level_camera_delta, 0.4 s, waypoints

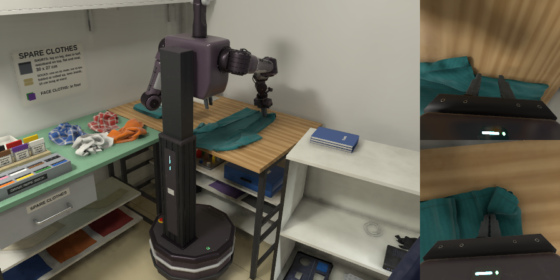R 375 837 2134, 22 96 16, 76 -6 -65, 2. L 7 744 2044, 13 98 16, 48 -20 85, 38. Base. Camera 1661, 1 43 90, 100 -2 0

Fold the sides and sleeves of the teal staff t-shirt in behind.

R488502510500500500536 L500500500 B500500500
